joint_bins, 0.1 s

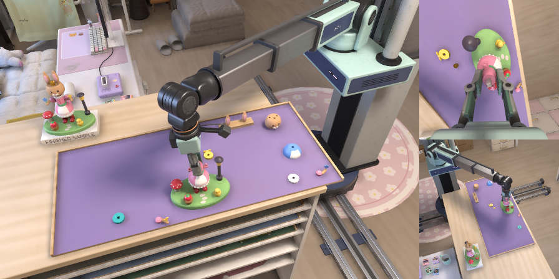R joints -31 97 205 205 5 -102 -132, 766 449 962, -12 4 -99, 28 96 1, 25. Torso joints 591. Base. Camera 879 1042 1669, -17 -68 -71, -96 29 -4

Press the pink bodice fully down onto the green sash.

128 127 128 128 128 128 128 0 128 128 128 128
